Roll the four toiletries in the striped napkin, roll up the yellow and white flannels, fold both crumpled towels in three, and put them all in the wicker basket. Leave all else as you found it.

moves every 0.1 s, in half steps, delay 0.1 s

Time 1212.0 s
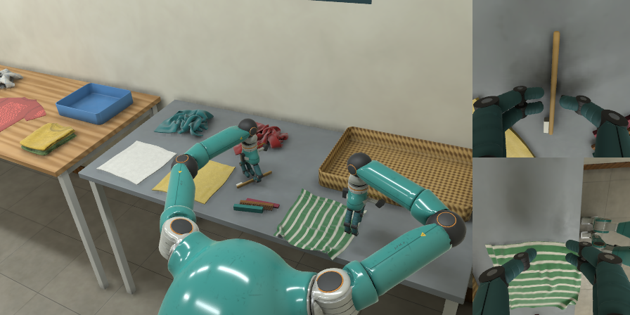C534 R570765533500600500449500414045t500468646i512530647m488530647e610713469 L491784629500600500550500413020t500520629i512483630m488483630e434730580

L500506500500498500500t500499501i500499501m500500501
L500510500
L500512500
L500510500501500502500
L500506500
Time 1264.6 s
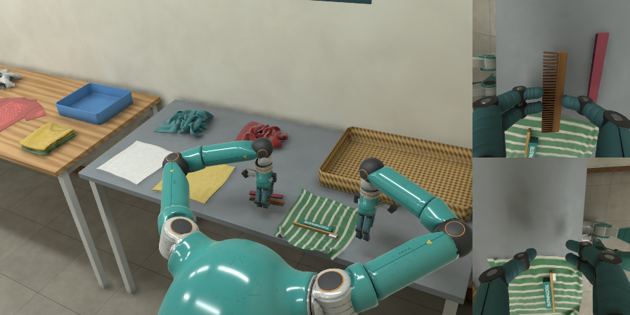C534 R578767529500600500449500414045t500468646i512530647m488530647e613715462 L504776580500600500539500592024t500523630i512481630m488481630e431726580

L557496458504506498500
L559500457504506498500e556494499
L560502456504506498500
L560500456504506498500
L560500456504506498500
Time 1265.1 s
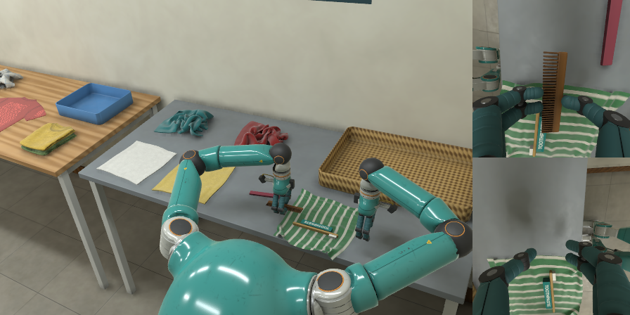C534 R578767529500600500449500414045t500468646i512530647m488530647e613715462 L520775568501600503545497589024t500523630i512481630m488481630e448725579

L560502456504506498500
L560504456503506496500
L557504458503506496500
L546506468
L533508477
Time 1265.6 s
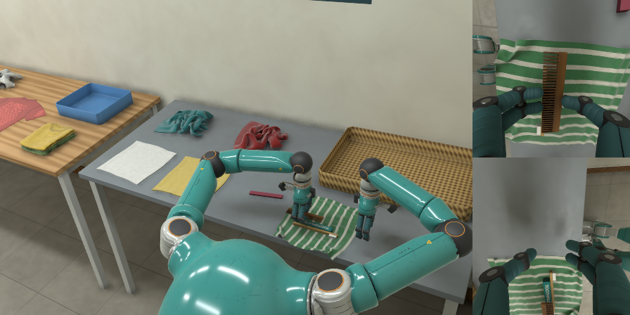C534 R578767529500600500449500414045t500468646i512530647m488530647e613715462 L535776557503600506549493587024t500523630i512481630m488481630e463726575

L524514485
L519516490
L512518493
L507516496
L501514497
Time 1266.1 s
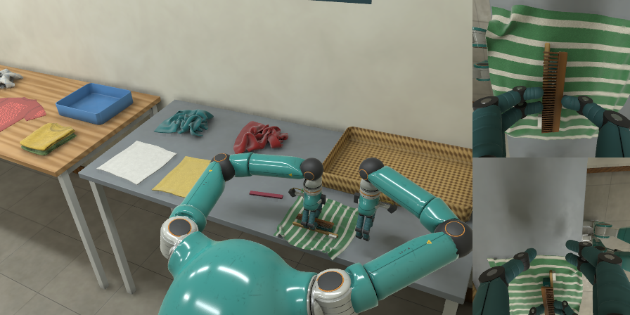C534 R578767529500600500449500414045t500468646i512530647m488530647e613715462 L541780554503600506549493587024t500523630i512481630m488481630e468728574

L500510500
hold
hold
hold
L500502500
L500504500
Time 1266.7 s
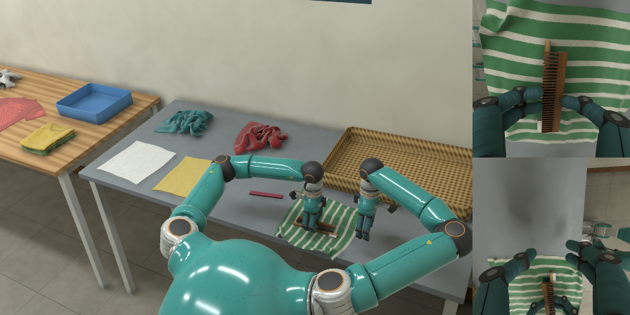C534 R578767529500600500449500414045t500468646i512530647m488530647e613715462 L541781554504600506549493587024t500523630i512481630m488481630e468729574

L500506500
L500506500
L500506500
L500504500501498502500
L500504500
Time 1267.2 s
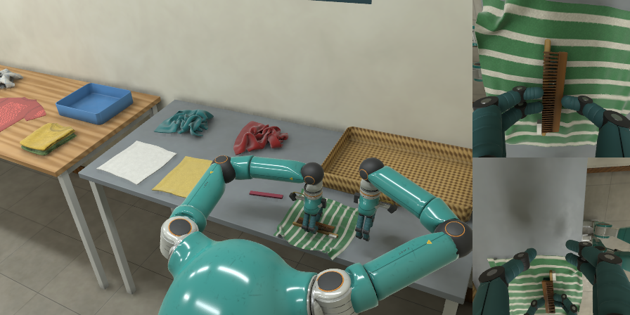C534 R578767529500600500449500414045t500468646i512530647m488530647e613715462 L541783554503600506549493587024t500523630i512481630m488481630e468730574

L500500500500500500500
hold
hold
hold
hold
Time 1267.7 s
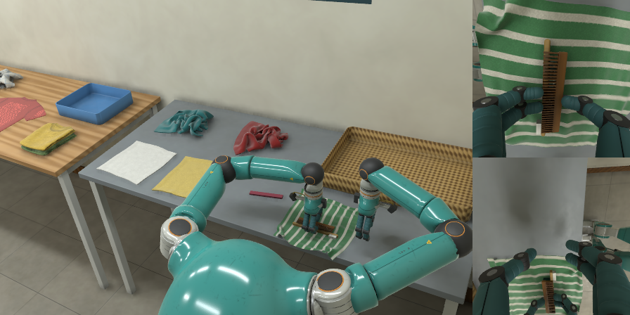C534 R578767529500600500449500414045t500468646i512530647m488530647e613715462 L541783554503600506549493587024t500523630i512481630m488481630e468730574

hold
Lt500498499i500502499m500502499
Lt500499500i500501500m500501500
Lt500501500i500499500m500499500
Lt500502500i500498500m500498500
Li500498500m500498500
hold
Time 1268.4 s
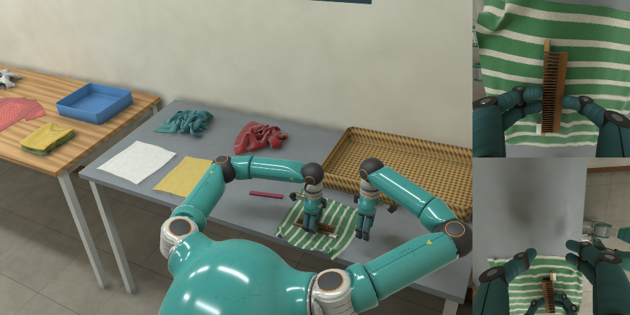C534 R578767529500600500449500414045t500468646i512530647m488530647e613715462 L541783554503600506549493587027t500524630i512480630m488480630e468730574

Lt500503500i500495500m500495500
Lt500502500
hold
hold
Lt500502500i500497500m500497500
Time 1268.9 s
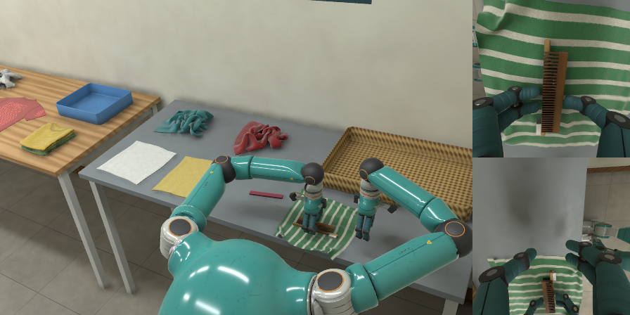C534 R578767529500600500449500414045t500468646i512530647m488530647e613715462 L541783554503600506549493587034t500527630i512475631m488475630e468730574

hold
hold
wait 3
L500496500
L500490500
L498484501
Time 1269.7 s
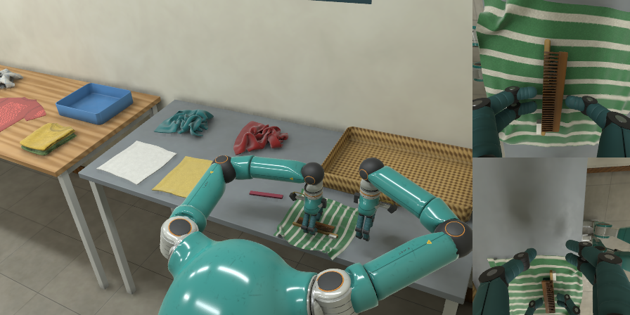C534 R578767529500600500449500414045t500468646i512530647m488530647e613715462 L541782554503600506549493587038t500528630i512473631m488473631e468729574

L498482501
L495482507
L490482515t500499500i500501500m500501500
L476482531496498502500
L462480548495494503500t500498500i500501500m500500501
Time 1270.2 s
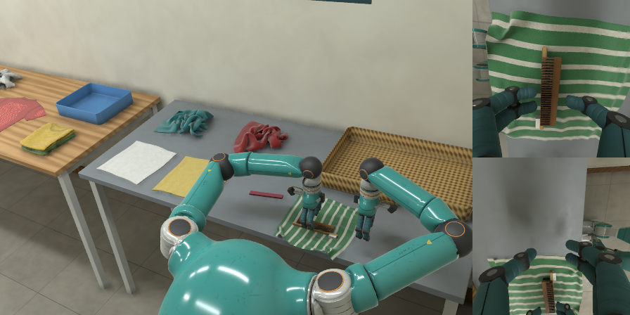C534 R578767529500600500449500414045t500468646i512530647m488530647e613715462 L538777557503600505548494587037t500528630i512473631m488473631e465727575

L456482558493494504500t500497499i500501500m500501500
L455486559493494504500t500498500i500502500m500502500
L454492561495494503500t500499499m500502499
L451496565496494502500t500499500i500502500m500502500
L449500569498494501500m500502499
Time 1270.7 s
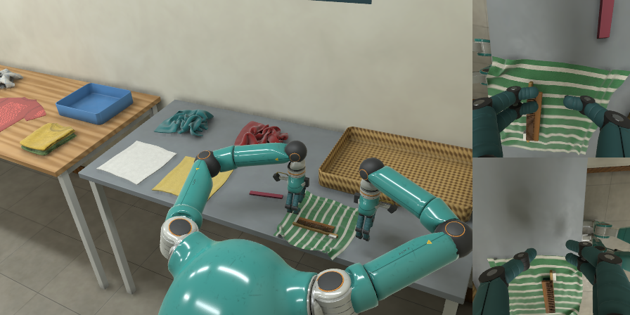C534 R578767529500600500449500414045t500468646i512530647m488530647e613715462 L526774573500600500543500590033t500525629i512475631m488475630e452726578

L448502572500492500500i500501500m500502500
L446506572500492500500i500502500
L448506572500492500500t500499500i500501500
L447506570501492502500i500502500m500501500
L449506569503492501500t500501500i500500501m500500501
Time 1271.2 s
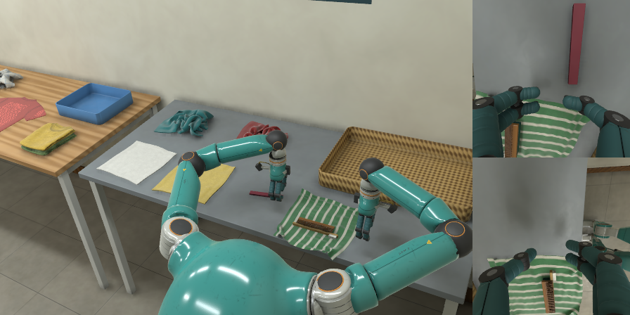C534 R578767529500600500449500414045t500468646i512530647m488530647e613715462 L512775593500600500536500593030t500524629i512477630m488477630e439727580

L453510560502494499500t500499500i500500501
L460516549500496500500i500499500
L472524533t500499500i500500499m500501500
L482528521
L491526512
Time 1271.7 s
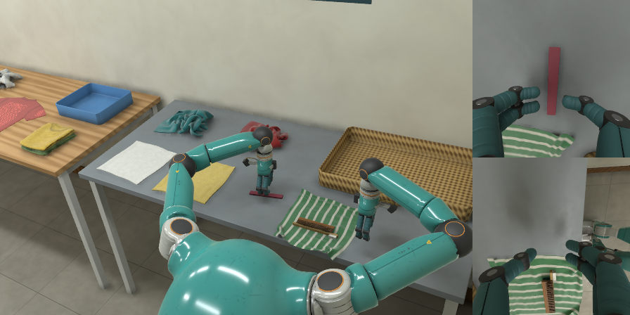C534 R578767529500600500449500414045t500468646i512530647m488530647e613715462 L503780604500600500534500594030t500524629i512477630m488477631e432729580

L496522505
L498518501
L500512500
L500506500
hold
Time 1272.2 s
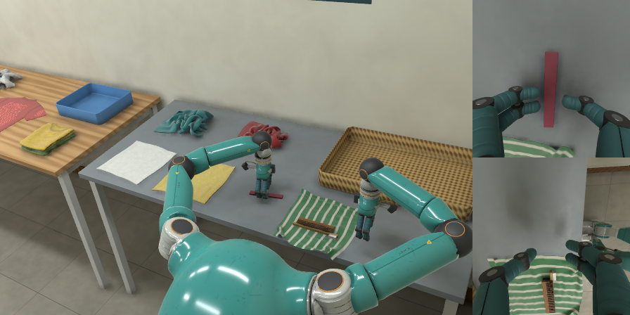C534 R578767529500600500449500414045t500468646i512530647m488530647e613715462 L502784605500600500533500594030t500524629i512477630m488477631e432731580

hold
hold
L500504500
L499510498500498500500
L499514498
L499514498
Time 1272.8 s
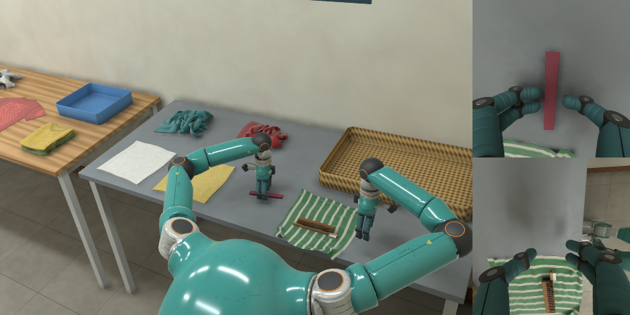C534 R578767529500600500449500414045t500468646i512530647m488530647e613715462 L502786605500600500533500595030t500524629i512477630m488477631e431732580

hold
hold
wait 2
L500502500
L500504500
L500504500
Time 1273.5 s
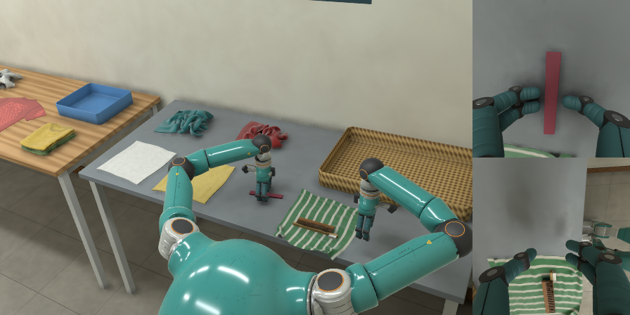C534 R578767529500600500449500414045t500468646i512530647m488530647e613715462 L502787605500600500533500595030t500524629i512477630m488477631e431732580

L500504500
hold
L500502500
Lm500499500
hold
Lt500495500i500504500m500505500
hold
L500502500i500504500
Lt500497500i500504500m500505500
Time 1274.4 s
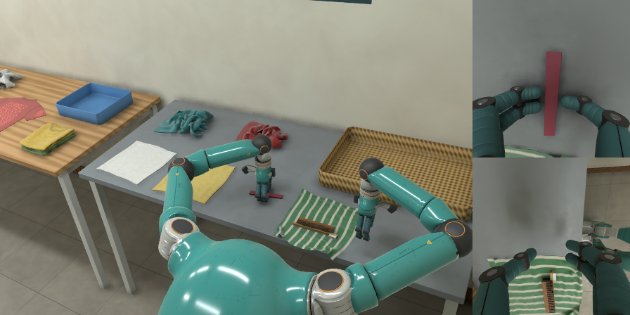C534 R578767529500600500449500414045t500468646i512530647m488530647e613715462 L502788605500600500533500595022t500520629i512480630m488481630e431732580

Li500504500m500504500
L500504500t500498500i500504500m500504500
Lt500497500i500504500m500504500
L500502500t500502500i500504500m500499500
Lt500501500i500500501m500500501
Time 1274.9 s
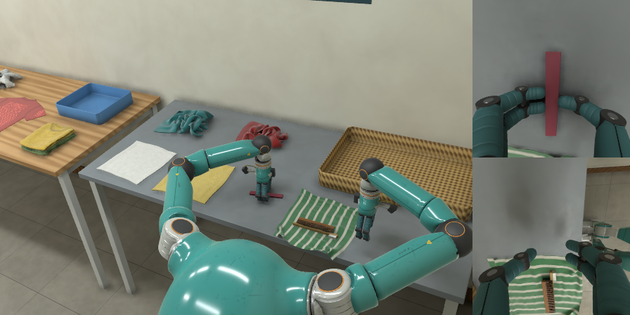C534 R578767529500600500449500414045t500468646i512530647m488530647e613715462 L502788605500600500533500595015t500518629i512485630m488486630e431733580

Lt500498499i500501500m500501500
Li500500499m500502499
Lt500496498i500501499m500503499
Li500502499
Lt500497499
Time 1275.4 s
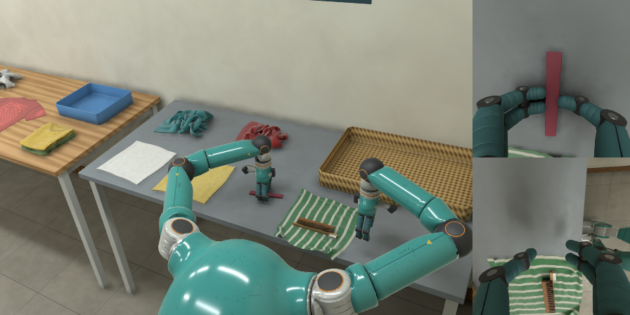C534 R578767529500600500449500414045t500468646i512530647m488530647e613715462 L502788605500600500533500595015t500517629i512485630m488486630e431733580

L500502500
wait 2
L500494500
L500486500
L500480500
L500480500
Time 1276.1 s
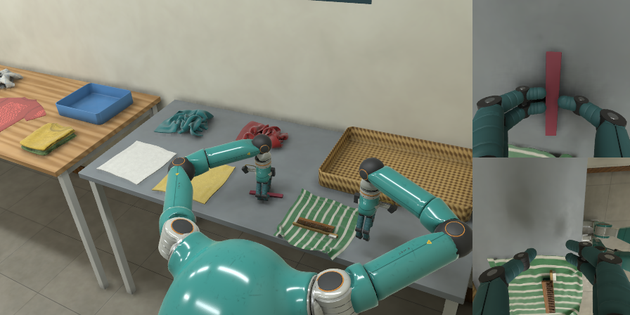C534 R578767529500600500449500414045t500468646i512530647m488530647e613715462 L502785605500600500533500595015t500517629i512485630m488486630e431732580

L500482500
L500482500
L500480500
L500482500
L500490500
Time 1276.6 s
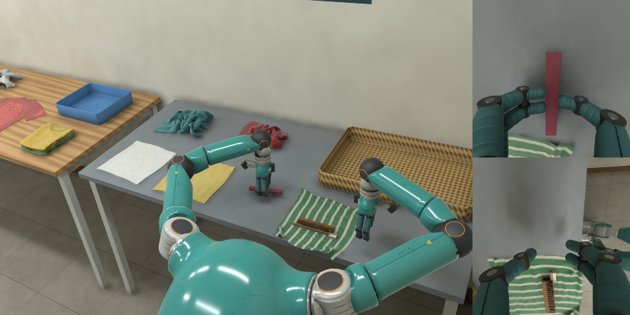C534 R578767529500600500449500414045t500468646i512530647m488530647e613715462 L502781605500600500533500595015t500517629i512485630m488486630e431729580

hold
hold
L509496491501502497500
L516490480501504497500
L526484468500506500500
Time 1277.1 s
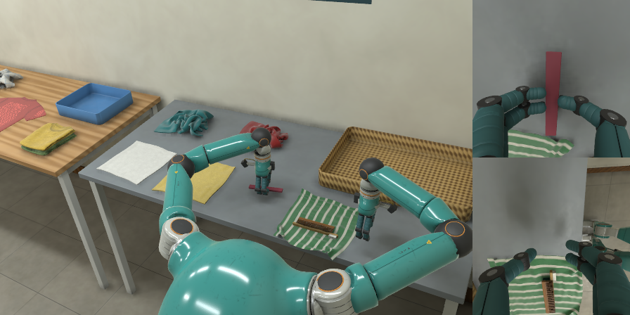C534 R578767529500600500449500414045t500468646i512530647m488530647e613715462 L503779603501600500533499594015t500517629i512485630m488486630e432729580

L533480460500506500500
L536480453500506500500
L537482450498508501500
L540486449498508501500
L545490444500506500500
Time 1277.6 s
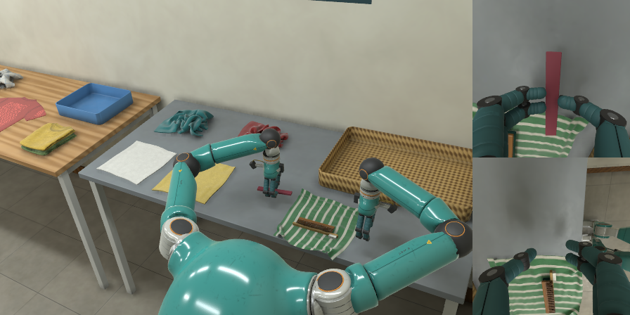C534 R578767529500600500449500414045t500468646i512530647m488530647e613715462 L512774592501600500539500592015t500517629i512485630m488486630e439727580

L545496441500504500500
L545498439500506500500
L546500439500506500500
L548500438500506500500
L547500440499506498500
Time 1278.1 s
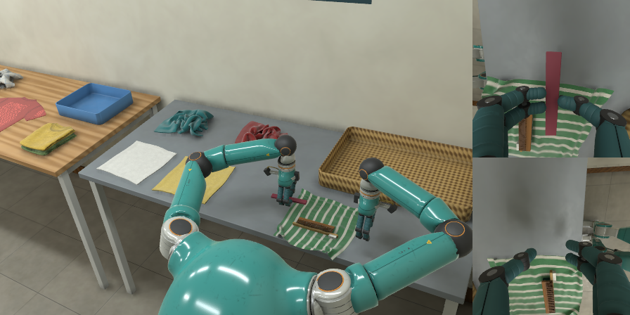C534 R578767529500600500449500414045t500468646i512530647m488530647e613715462 L524774575500600500544499590015t500517629i512485630m488486630e451727579

L547500440499506498500
L546502439500506500500
L545502441
L538504452500502500500
L529508466499502498500
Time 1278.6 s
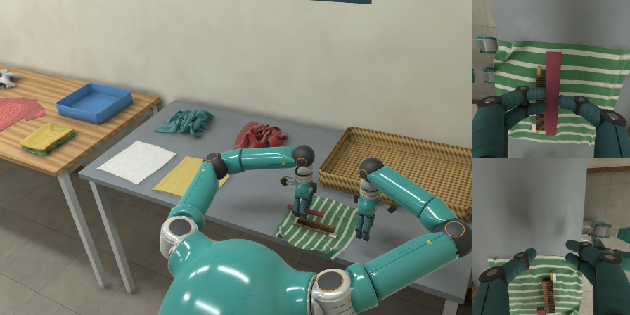C534 R578767529500600500449500414045t500468646i512530647m488530647e613715462 L536774559500600501548499588015t500517629i512485630m488486630e465728575

L523514476
L518516483e517498493
L512518489e513502495
L506516494
L502514499
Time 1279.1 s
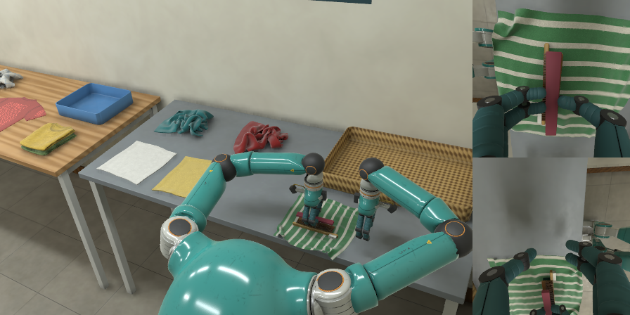C534 R578767529500600500449500414045t500468646i512530647m488530647e613715462 L541778554501600500549499587015t500517629i512485630m488486630e469729573

L500510500
hold
hold
hold
L500502500
L500504500501500502500
